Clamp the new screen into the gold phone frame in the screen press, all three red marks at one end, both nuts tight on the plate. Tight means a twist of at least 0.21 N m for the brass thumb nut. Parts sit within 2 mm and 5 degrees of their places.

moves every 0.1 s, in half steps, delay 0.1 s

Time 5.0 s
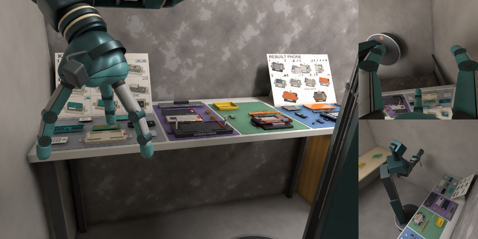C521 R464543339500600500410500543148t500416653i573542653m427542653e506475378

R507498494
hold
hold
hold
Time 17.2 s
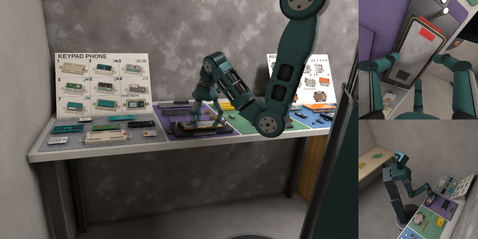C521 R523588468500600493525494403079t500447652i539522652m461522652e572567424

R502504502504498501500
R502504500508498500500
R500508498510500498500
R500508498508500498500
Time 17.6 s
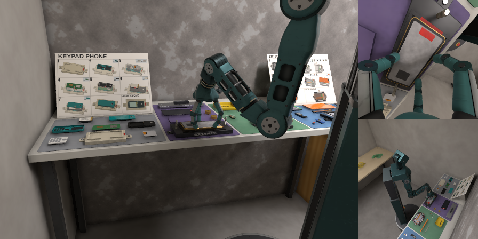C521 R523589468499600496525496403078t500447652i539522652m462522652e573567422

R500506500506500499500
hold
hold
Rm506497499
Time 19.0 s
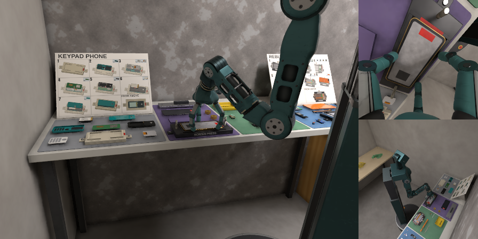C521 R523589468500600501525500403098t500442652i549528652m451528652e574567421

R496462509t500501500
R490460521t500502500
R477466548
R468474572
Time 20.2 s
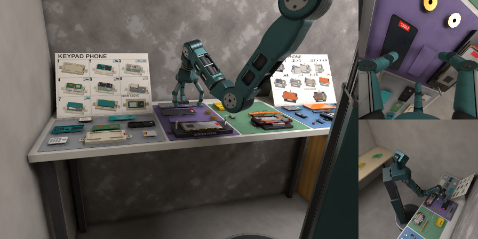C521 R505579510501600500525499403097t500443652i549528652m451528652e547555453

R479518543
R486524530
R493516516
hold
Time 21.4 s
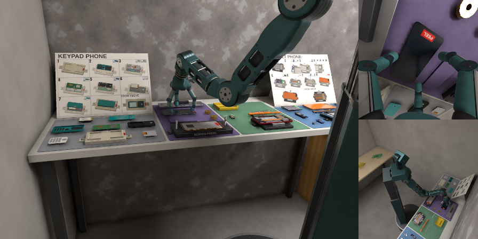C521 R500591519501600500526500403097t500443652i549528652m451528652e546554455

hold
hold
hold
R500500500
Rt500503500i497498500m503498500
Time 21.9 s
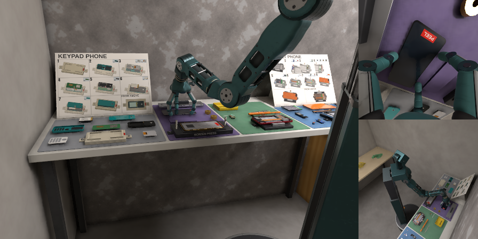C521 R500594519500600500526500403097t500443652i549528652m451528652e547555454

Rt500508500i492496500m508495500
Rt500512500i489494500m511494500
Rt500501500i498499500m502499500
Rt500503500i495497500m505497500
Rt500504499i493496499m507496499
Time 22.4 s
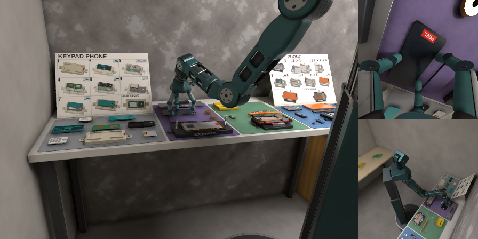C521 R500594519500600500526500403081t500451652i542524652m458525652e547555454

Rt500508499i490494499m510494499
hold
hold
hold
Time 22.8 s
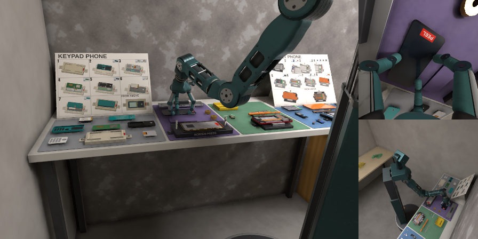C521 R500594519500600500526500403076t500449652i538522652m462522652e547555454

R500488500
R500474500
R503458493
R508452482
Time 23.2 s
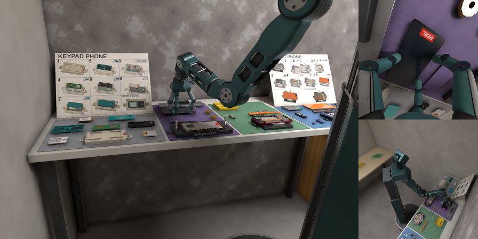C521 R500591519500600500526500403075t500449652i538522652m462522652e546554454

R519452455498500498500
R530460430
R540474412498500498500
R544490401497500497500
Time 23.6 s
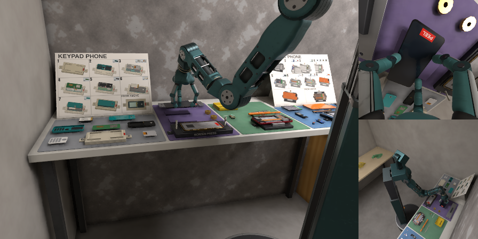C521 R505581508501600500526500403075t500449652i538522652m462522652e550558448

R545498396
R545502396497500497500
R546502398
R543504405495502497500
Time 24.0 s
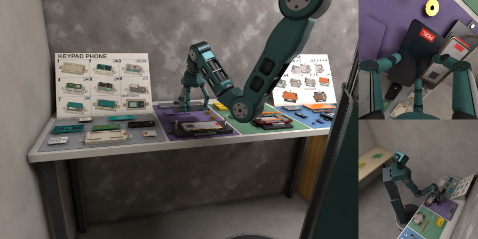C521 R514580489502600499526499403075t500449652i538522652m462522652e556563438

R536506421
R528508439
R518516459
R511522475
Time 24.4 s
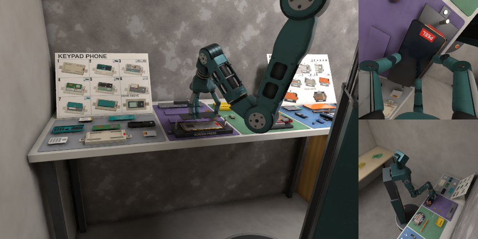C521 R522581470503600498525497403075t500449652i538522652m462522652e567567426

R504516489498500498500
hold
R500500500
hold
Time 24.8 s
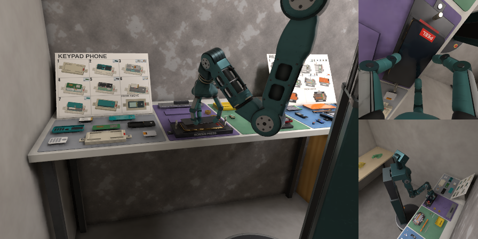C521 R523584468504600497525496403075t500449652i538522652m462522652e569567425

R500500500
R500508500502500498500
R500516500
R500518500
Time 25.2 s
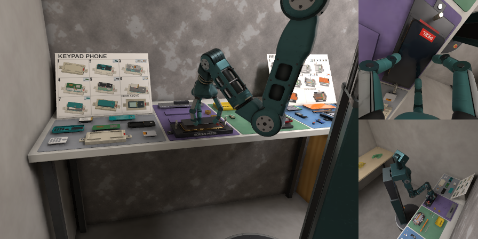C521 R523586468505600497525496403075t500449652i538522652m462522652e570567424

R500516500
R500512500500500498500
R500508500
R498504500
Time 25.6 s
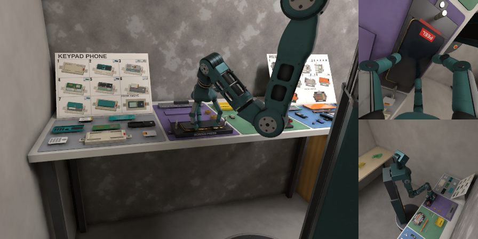C521 R523588468505600497525496403075t500449652i537521652m463522652e571567424

hold
R498502500502500502500
R498504500503500503500
R500506500503502505500
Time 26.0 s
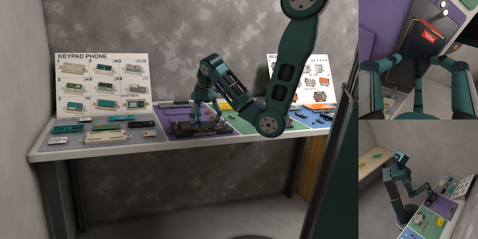C521 R523589468505600498525497403071t500451652i533519651m462522652e571567423

R500506500505502505500
hold
hold
R500500502498500500500
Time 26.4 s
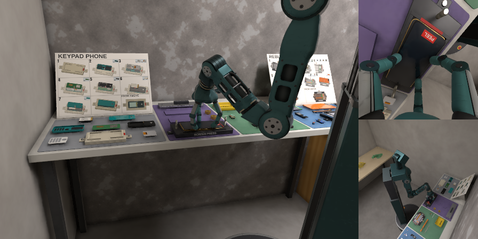C521 R523589468502600501525500403071t500450652i532519651m462522652e573567422

R500496502498498500500
R502488500496498501500
R504484499496498501500
R504490499498498500500t500508500i495497500m508496499
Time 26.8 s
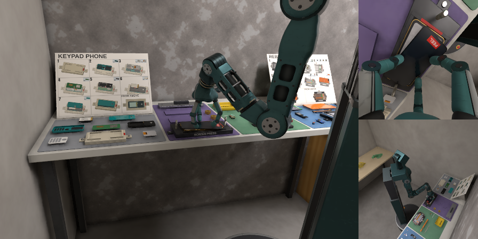C521 R523587468502600498526498404063t500457651i532519651m466520651e573567422

Rt500500501i504502501m497502501
hold
hold
hold
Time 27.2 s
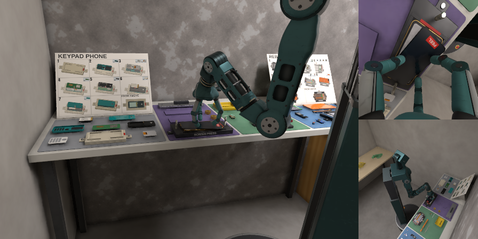C521 R524587468501600498527498404065t500458652i535520652m465520652e572567423

R498500498500506500500t500498500i503502500m497502500
R496500499502512502500t500492500i508504500m493504500
R496500499502514502500t500487500i512507500m488507500
R496500499500514500500t500488500i511506500m489506500
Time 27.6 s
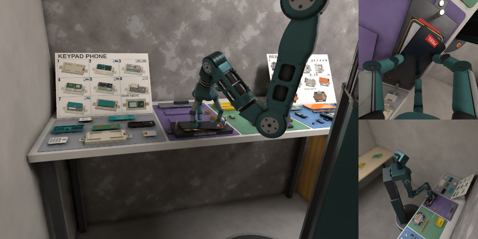C521 R523587468501600499520499402082t500450652i542524652m458524652e572567423

R495500497500516500500
R495500497502516502500
R496500499502514502500
R496500499502514500500
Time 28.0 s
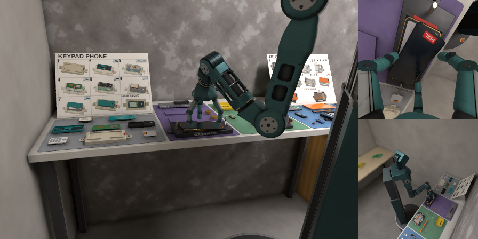C521 R522587467500600500511500401096t500443652i549528652m451528652e571567423

R496504499
R498506498
R500508500
R500508500
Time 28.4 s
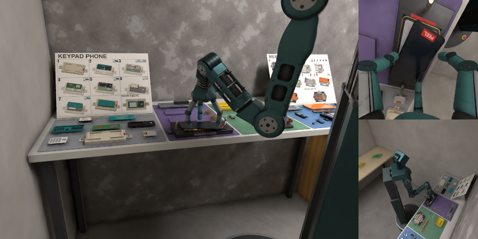C521 R522588467500600500506500400096t500443652i549528652m451528652e570567423

R500508500
R500506500
hold
hold
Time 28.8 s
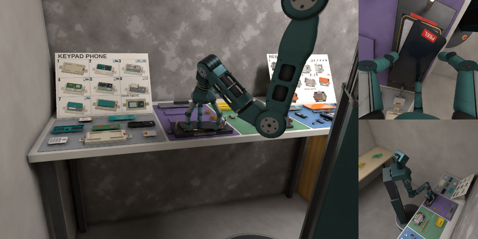C521 R522589467500600500506500400096t500443652i549528652m451528652e571567423

hold
Rt500506500i495497500m505497500
Rt500512500i490494500m510494500
Rt500512500i489494500m511494500
Rt500501500i498499500m502499500
R500502500t500501500i497498500m503498500
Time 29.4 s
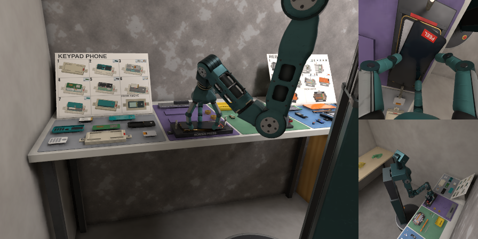C521 R522589467500600500506500400080t500451653i541524652m458524652e571567423

Rt500504499i495497499m505497499
Rt500508499i491495499m509495499
hold
hold
hold
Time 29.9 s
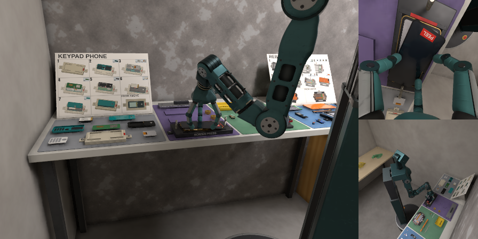C521 R522589467500600500506500400076t500450652i538522652m462522652e571567423

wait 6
R500498500
R500496500
R502494502498494500500
R503494503498486498500
R505494503497482497500
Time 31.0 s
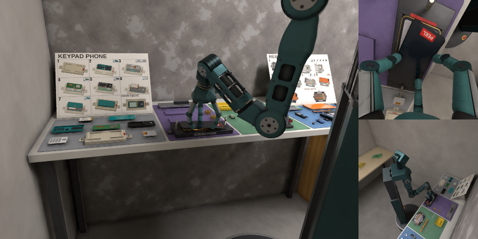C521 R522588467500600499509499400076t500450652i538522652m462522652e571567423

R505494503497482497500
R505496503498484498500
R505496503498484498500
R502498502498490498500
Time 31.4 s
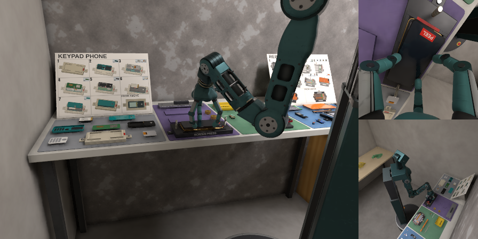C521 R523587468503600498520497402076t500450652i538522652m462522652e571567423

hold
R500500500
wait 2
R500502500
R500504500
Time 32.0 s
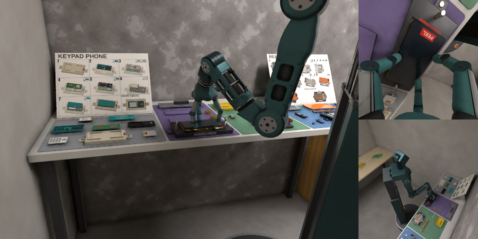C521 R523587468503600497524496403076t500450652i538522652m462522652e571567424

R500506500
hold
R500502500
R498502502
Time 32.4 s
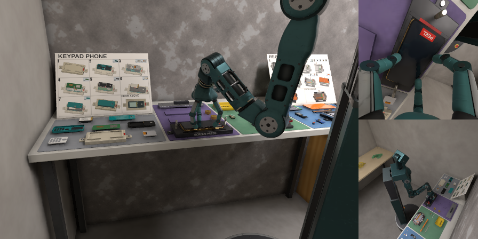C521 R523588468503600497524496403076t500450652i538522652m462522652e571567423

R498502502502500502500
R500502500505500503500
R502504498505500505500
R502504498505500505500
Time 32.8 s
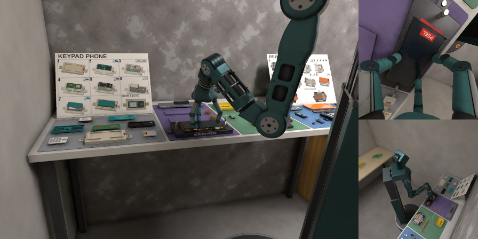C521 R523589468502600499524499403076t500450652i538522652m462522652e573567422

hold
R500502500
hold
hold
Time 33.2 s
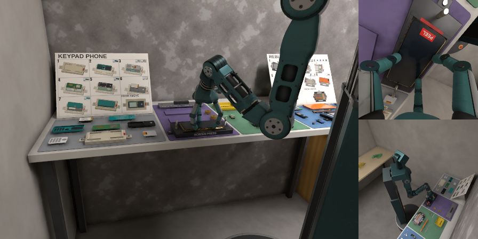C521 R523589468500600501524501403075t500449652i538522652m462522652e574567421

hold
R500500500
hold
hold
R500500498
hold
R500500498
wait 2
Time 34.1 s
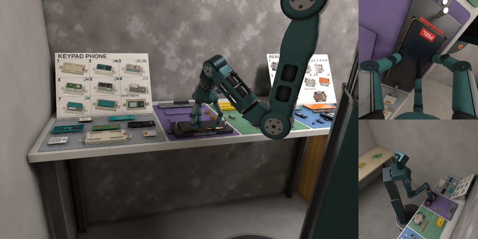C521 R523589468500600501524501403075t500449653i538522652m462522652e574567421

R500502500
hold
hold
hold
hold
R500500500
hold
hold
hold
hold
hold
R498500500
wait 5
R500502498
hold
R500502500
hold
hold
R500504500t500509499i496498499m504498499
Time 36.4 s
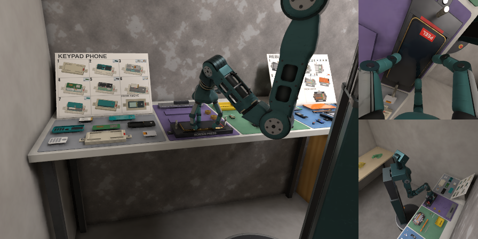C521 R523589468500600501524501403075t500449653i538522652m462522652e574567421

Rt500505500i501500500m499500500
Rt500500499i506503500m495503500
Rt500498500i508504501m493504501
Ri509505501m492505501
Ri508505501m492504501
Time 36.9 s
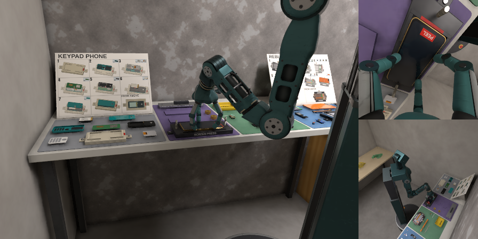C521 R523589468500600501524501403083t500448652i544525653m459524652e574567421

Ri503502500m492505500
Ri500500499m498501500
Rm501499500
Ri499499500
R500500500
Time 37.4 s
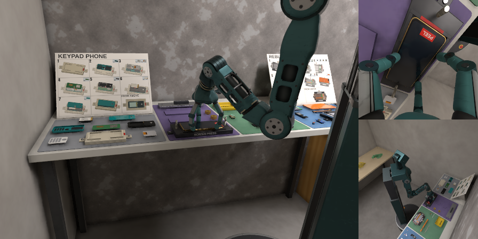C521 R523589468500600501524501403089t500447652i546526652m454527653e575567421

hold
Rt500501500
R500488500t500506500i495497500m505497500
R500468502t500511500i490494500m509495500
R495456515t500512500i490494500m510494500
R491456537t500512500i490494500m511494500
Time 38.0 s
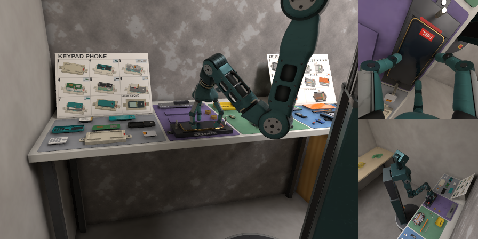C521 R523585468500600501524501403074t500455653i539523653m460523653e571567424

R485468563t500512500i489494500m511494500
R479482584t500501500i498499500m502499500
R478492597t500505499i494496498m506496498
R477496601t500503500i498499500m503498500
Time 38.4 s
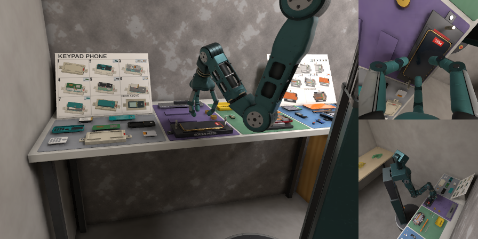C521 R519579483500600500524500403054t500465653i531518653m469518653e560565435

R477500603t500502500i498499500m502499500
R477500601t500504499i494497499m506497499
R477500601500502500500t500501500i500500501m501500500
R475500602t500504499i497498499m504498499
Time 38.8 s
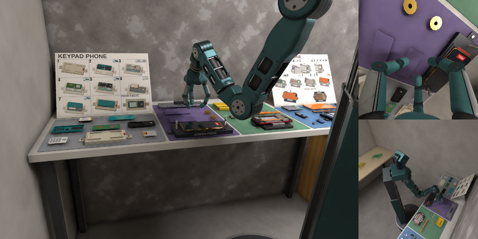C521 R514579504501600500524500403044t500470652i526515652m474515652e552559449

R475500602t500500501i501500501m500500501
R475500602
R477500601502500502500
R478500597
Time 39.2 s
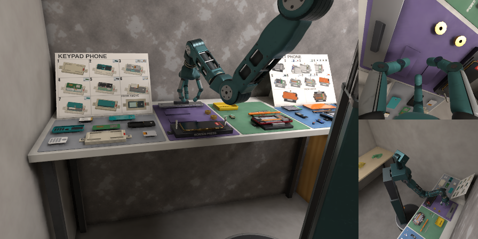C521 R509579524501600499523499403043t500470652i526515652m474515653e548552460

R478502589
R481504572
R485508556
R487512544
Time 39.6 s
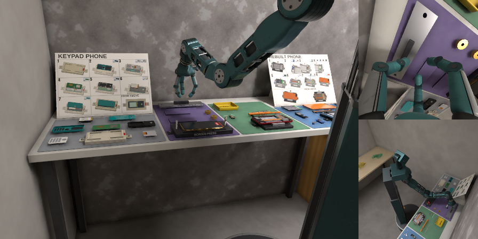C521 R505579542501600499524499403044t500470653i526515653m474515653e543541472

R492510528
hold
hold
hold
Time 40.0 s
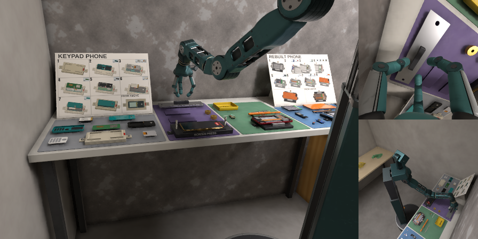C521 R503581549500600500524500403044t500470653i526515653m474515653e542536477

R498520498
R496540499
R498544498500498500500
R498534498
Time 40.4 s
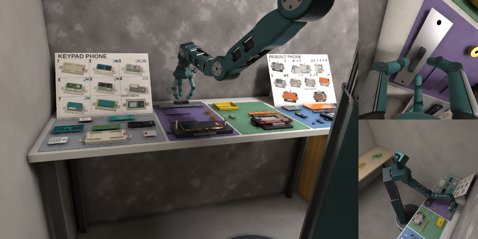C521 R503586549501600500524500403044t500470653i526515653m474515653e542536476

R500524498
R498518498
R498510500
hold
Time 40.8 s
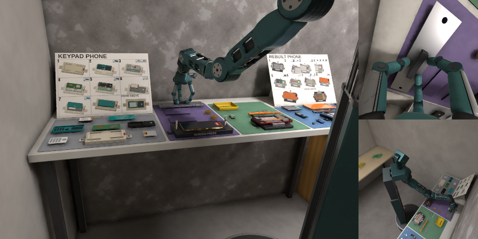C521 R503591548500600500524500403044t500470653i526515653m474515653e542537476

hold
hold
Rt500506500i495497500m506497500
Rt500512500i490494500m510494500
Rt500513500i489494500m511494500
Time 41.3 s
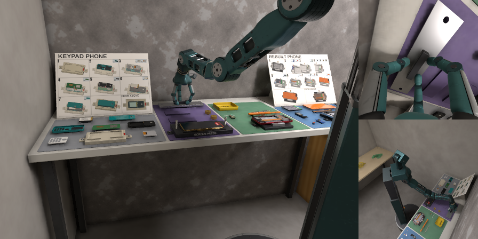C521 R503591549500600500524500403038t500473653i524514653m477513653e542537476

Rt500503499i497498499m503498499
Rt500505497i493496496m508495496
Rt500510495i488493494m513493493
Rt500512495i487493494m514492493
